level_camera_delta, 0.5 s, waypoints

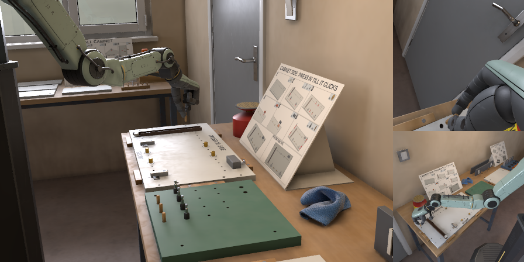R -58 407 1631, 4 100 6, 61 -7 79, 0, tips 20 46 148, 22 68 150, 8 54 76, -13 51 67. Base. Camera 457, -1 28 96, 100 4 0

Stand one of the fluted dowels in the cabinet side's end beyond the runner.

R499510500501500499500t501508498i501492498m500500500r500500500 B500500500
